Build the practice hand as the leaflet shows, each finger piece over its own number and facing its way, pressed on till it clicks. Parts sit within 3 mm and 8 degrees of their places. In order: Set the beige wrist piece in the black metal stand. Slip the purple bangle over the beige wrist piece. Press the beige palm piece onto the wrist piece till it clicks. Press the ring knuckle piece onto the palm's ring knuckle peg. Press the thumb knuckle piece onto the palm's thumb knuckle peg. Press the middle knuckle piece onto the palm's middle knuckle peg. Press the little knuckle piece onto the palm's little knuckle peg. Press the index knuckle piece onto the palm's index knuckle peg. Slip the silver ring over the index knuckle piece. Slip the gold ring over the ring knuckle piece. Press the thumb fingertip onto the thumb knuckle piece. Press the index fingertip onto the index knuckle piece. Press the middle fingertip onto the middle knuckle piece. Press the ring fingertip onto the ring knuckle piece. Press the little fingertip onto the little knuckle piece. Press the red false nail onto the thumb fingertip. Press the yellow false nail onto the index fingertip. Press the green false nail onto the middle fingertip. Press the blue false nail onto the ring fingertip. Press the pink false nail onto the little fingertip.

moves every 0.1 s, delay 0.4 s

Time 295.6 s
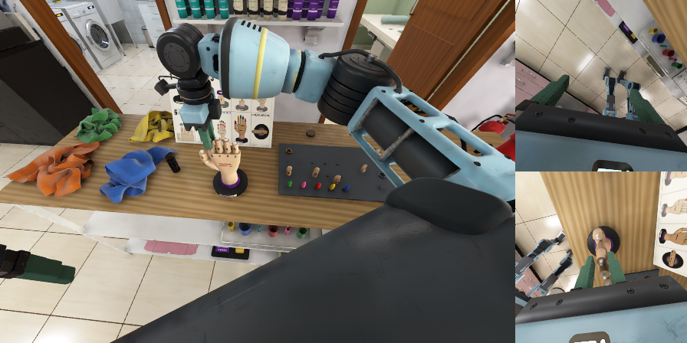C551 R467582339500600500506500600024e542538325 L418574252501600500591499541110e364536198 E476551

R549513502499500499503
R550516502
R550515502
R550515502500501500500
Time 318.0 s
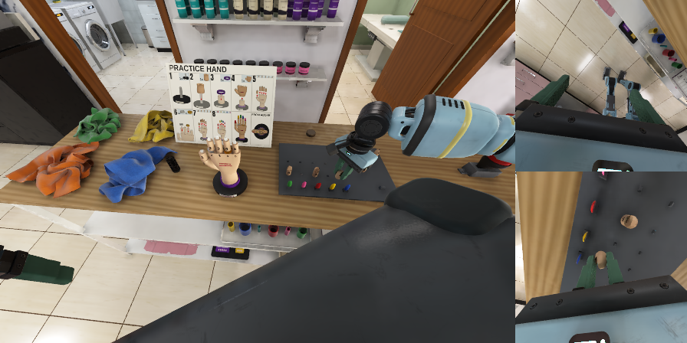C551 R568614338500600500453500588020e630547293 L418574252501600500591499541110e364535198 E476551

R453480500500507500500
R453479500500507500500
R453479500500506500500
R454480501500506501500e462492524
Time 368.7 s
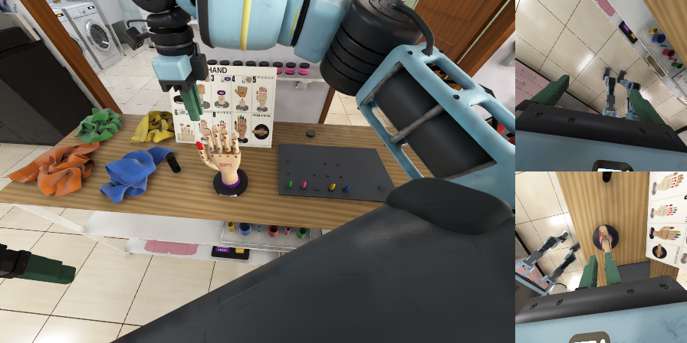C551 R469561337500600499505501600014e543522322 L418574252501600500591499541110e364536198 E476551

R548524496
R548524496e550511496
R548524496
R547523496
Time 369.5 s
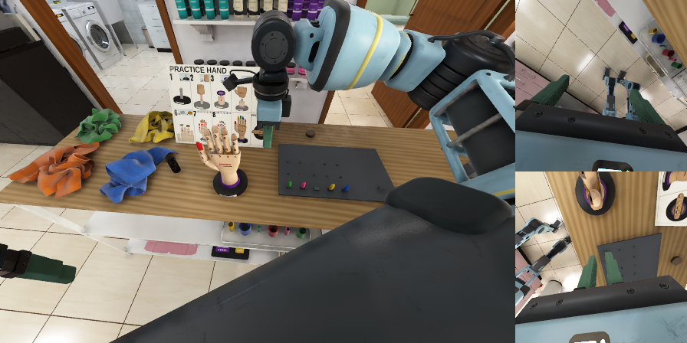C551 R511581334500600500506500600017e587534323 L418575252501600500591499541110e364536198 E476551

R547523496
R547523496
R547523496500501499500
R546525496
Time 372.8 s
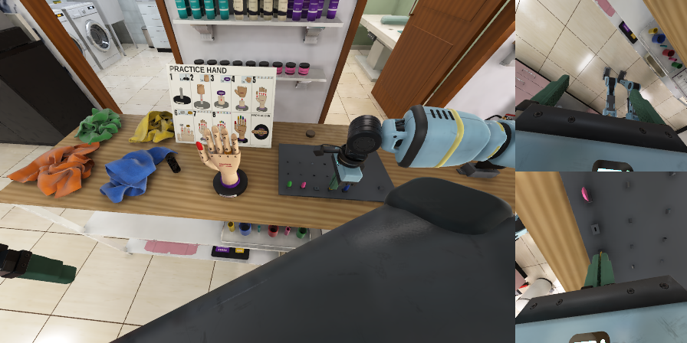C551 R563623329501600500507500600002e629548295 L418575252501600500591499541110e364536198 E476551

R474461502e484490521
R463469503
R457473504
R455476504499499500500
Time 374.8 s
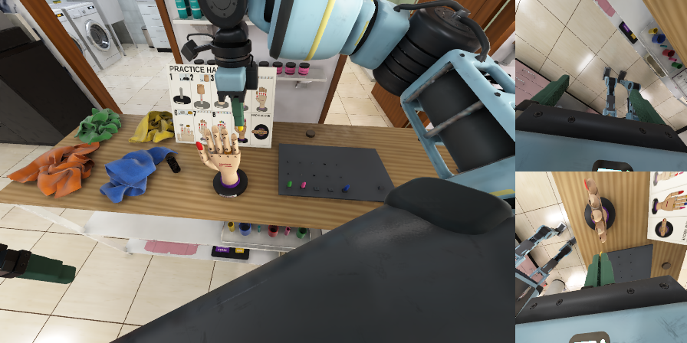C551 R484562337501600499506501600002e555522325 L418575252501600500591499541110e364536198 E476551

R493514502
hold
hold
R500500500
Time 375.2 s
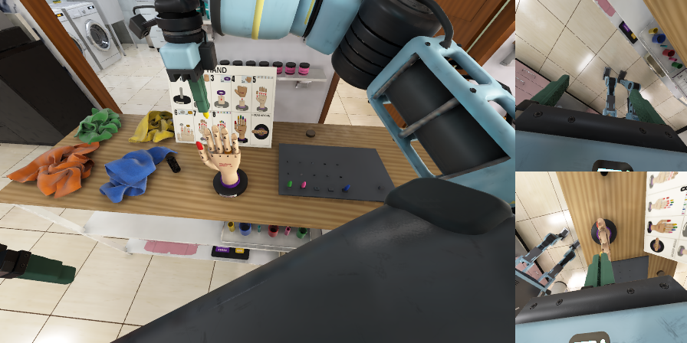C551 R467559338502600499505501600002e540521321 L418574252501600500591499541110e365536198 E476551

R500502500
R500508500
R500513500500499500500
R500515500
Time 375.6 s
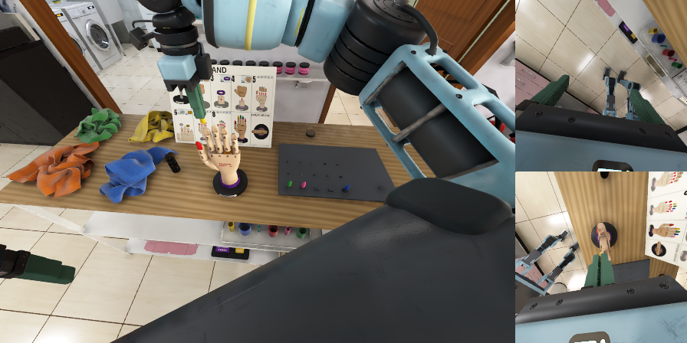C551 R466561338501600499505501600002e539521321 L418574252501600500591499541110e364536198 E476551

R500514500
R501511500
R501509500
R500508500
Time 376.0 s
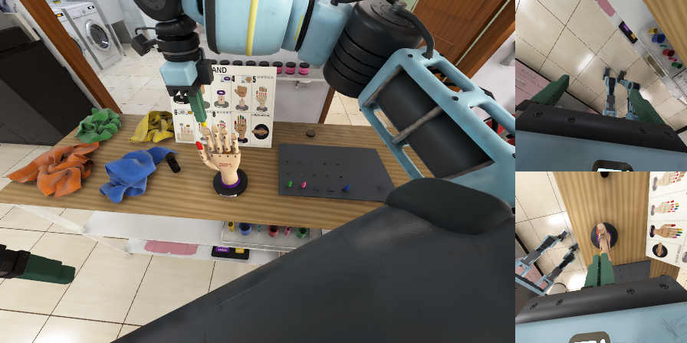C551 R466564338501600499505501600002e540523322 L418574252501600500591499541110e364536198 E476551

R500508500
R500508501
R500505501
R500501501
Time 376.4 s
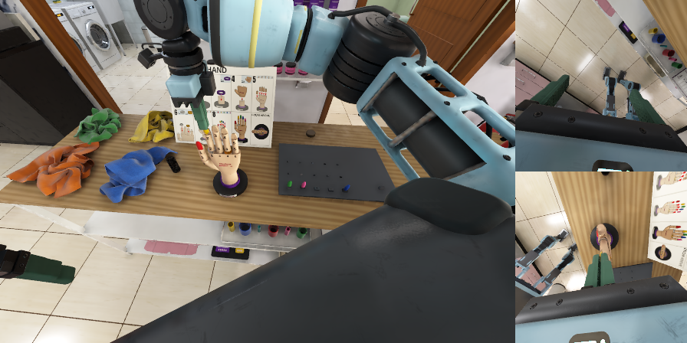C551 R466569338501600499504501600002e540526323 L418574252501600500591499541110e364536198 E476551

R500499501
hold
hold
hold
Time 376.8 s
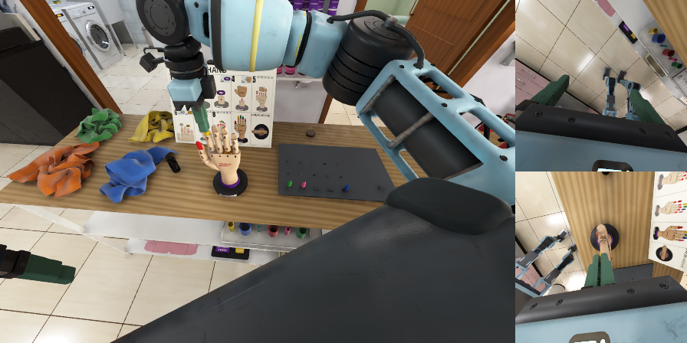C551 R466571338501600499504501600002e541527323 L418574252501600500591499541110e364536198 E476551

R500499500501500500513
hold
hold
hold
R500491500
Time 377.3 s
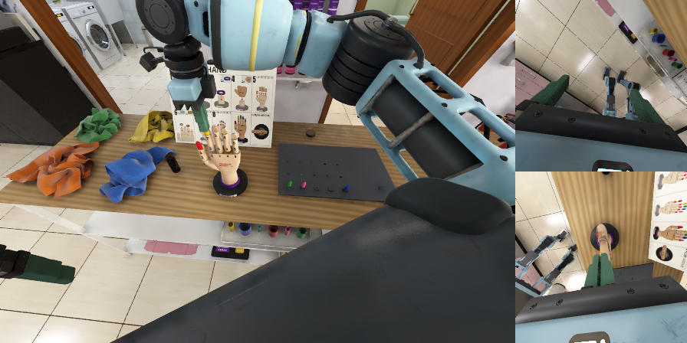C551 R466570338501600499504501600002e541527323 L418574252501600500591499541110e364536198 E476551

R500475500499500500500e497485496
R509473499e507483497
R526486498
R539506498
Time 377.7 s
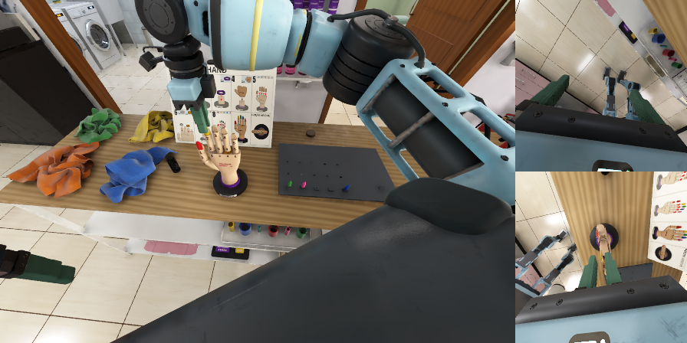C551 R466570338501600500504500600015e541526323 L418574252501600500591499541110e364536198 E476551

R543519497500501500500
R543531496500501500503
R543533496500501500500
R543533497e547515500
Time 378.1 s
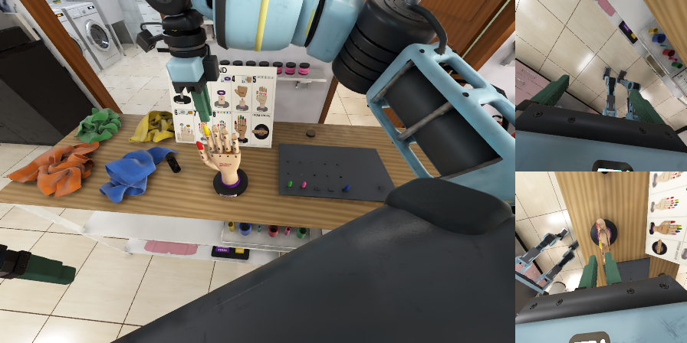C551 R474562337501600499504501600015e550522324 L418574252501600500591499541110e365536198 E476551

R543533497
R543532496500501500500
R543533496
R542532496
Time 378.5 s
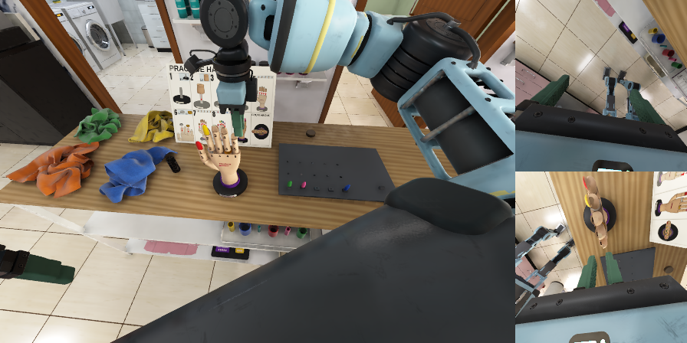C551 R493575335501600500506500600018e571530326 L418574252501600500591499541110e364536198 E476551

R541533497499501500500
R536536497
R526540498e524514489
R515540499e512512494
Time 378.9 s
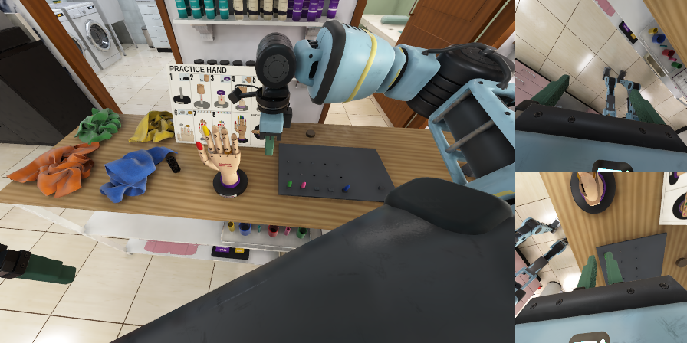C551 R512589334500600500507500600018e591538323 L418575252501600500591499541110e364536198 E476551

R507537499
R502527499
R500512500
hold
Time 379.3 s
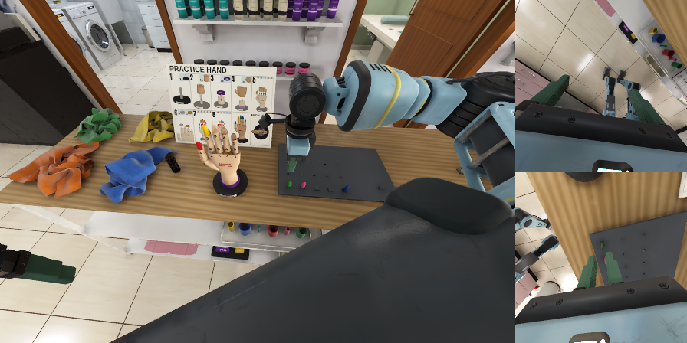C551 R526606333500600499508501600018e602545318 L418574252501600500591499541110e364536198 E476551

hold
R500510500
R499519500501500500500
R499518500
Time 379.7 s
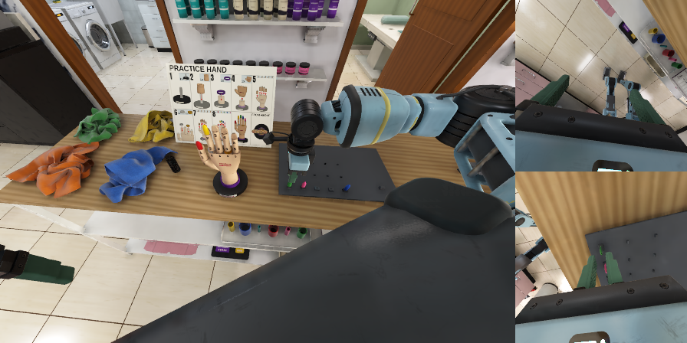C551 R527615332500600499507501600018e602548317 L418574252501600500591499541110e364536198 E476551

R500512501
R501506500
hold
hold
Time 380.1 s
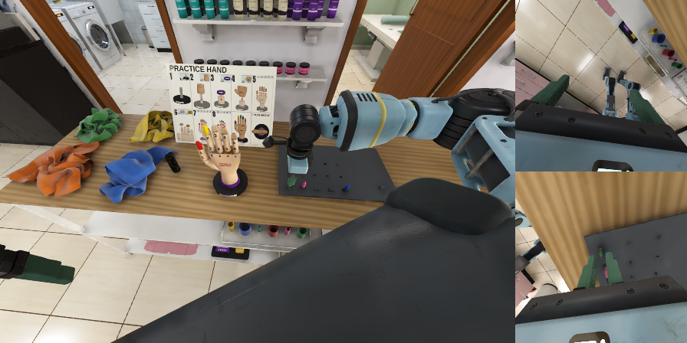C551 R527620332500600500507500600018e601550318 L418574252501600500591499541110e364536198 E476551

R500500500500500500482
hold
hold
hold
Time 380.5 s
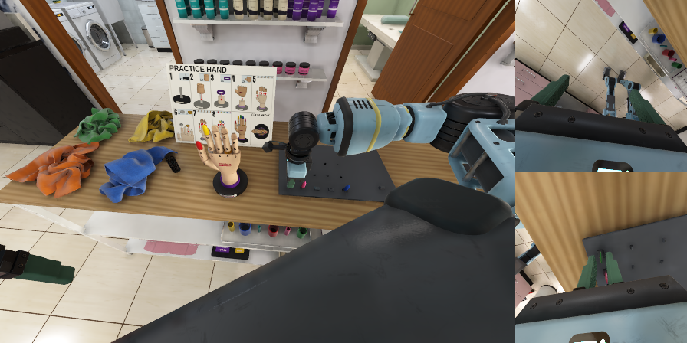C551 R527622332500600500507500600018e601551318 L418574252501600500591499541110e364536198 E476551

hold
hold
R500483501
R500465501
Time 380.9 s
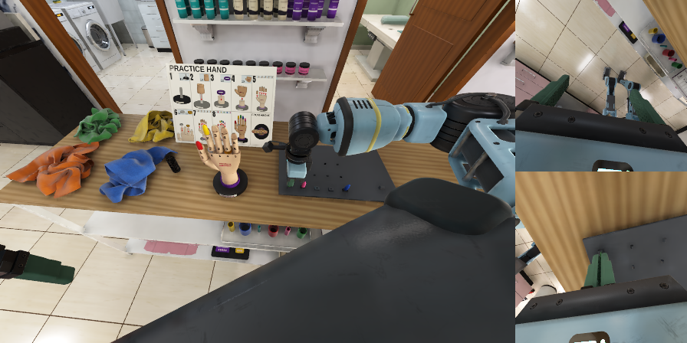C551 R527622332500600500507500600003e601551318 L418574252501600500591499541110e364536198 E476551

R500455500e504481499
R499451499e501478500
R492450500e495478503
R484454501
R473460503
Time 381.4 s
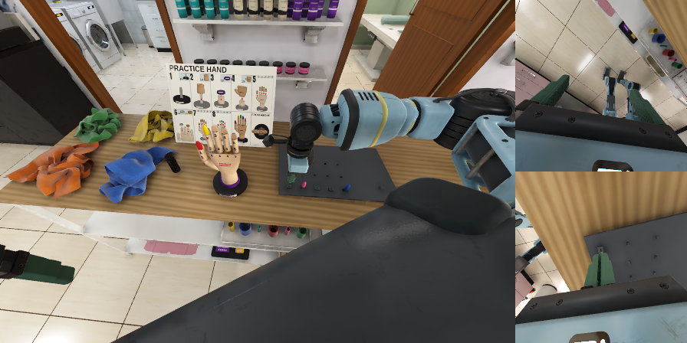C551 R527612332500600500507500600002e602546317 L418574252501600500591499541110e364536198 E476551

R464465504
R459468504500499500500
R458470503500499500500
R458470503500499500500e457482508
